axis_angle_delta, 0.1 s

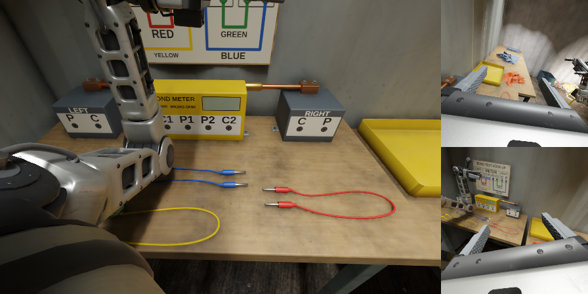R 262 -316 366, 62 78 -13, 76 -54 36, 110. L 385 207 379, 58 -81 -7, -81 -59 7, 110. Base. Head 39 41. Camera 106 53 397, 59 48 -65, 63 -78 0

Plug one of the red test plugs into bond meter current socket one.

left position: 0.1 -0.2 -0.5; rotation: 0.78 0.63 0.00 2.0
base: 0.0 0.0 0.0
head: -0.1 0.0
